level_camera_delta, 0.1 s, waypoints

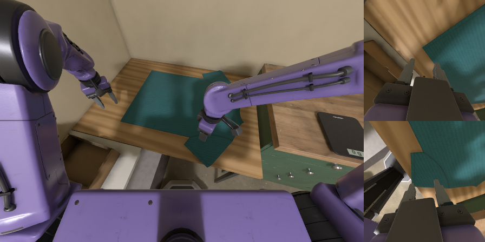R 99 452 226, 0 100 0, 53 0 85, 50. L -351 445 383, 0 100 -1, 87 1 50, 50. Base. Head 0 58. Camera 606, 0 85 53, 100 0 0

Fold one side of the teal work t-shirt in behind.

R512536479500479500500 L511536511501489500500 B500500500 E501500
